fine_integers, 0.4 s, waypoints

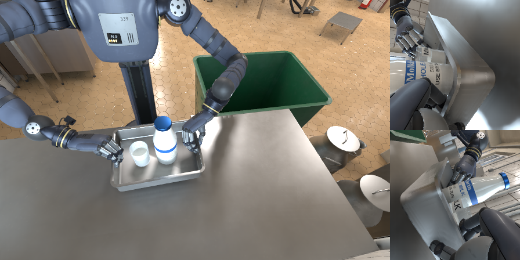R 577 -46 84, 50 38 -78, -11 92 38, 2, tips 45 41 120, 21 56 122, 4 59 121, -13 61 120, -28 75 109. L 558 222 75, 58 2 -81, -2 100 1, 0, tips 15 -39 124, 17 -51 124, 4 -52 124, -12 -51 121, -29 -51 109. Camera 894 120 651, -57 16 -80, 19 98 6
57737,-4585,8371,-85,25439,5456,164,4507,4055,12019,2140,5582,12200,431,5854,12086,-1349,6086,11983,-2784,7489,10910,55752,22247,7547,-238,25215,259,0,1491,-3899,12374,1708,-5090,12400,412,-5180,12438,-1185,-5138,12131,-2856,-5075,10926

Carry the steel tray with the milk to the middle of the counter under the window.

57065,-12728,7008,424,25341,5568,0,3882,7044,10528,2058,4577,11697,476,4897,11510,-1184,5174,11614,-2728,7588,10907,55139,13909,5974,-160,25159,114,0,1725,-7002,10777,1987,-3616,11708,449,-4670,12159,-1185,-4621,11923,-2714,-4819,10827
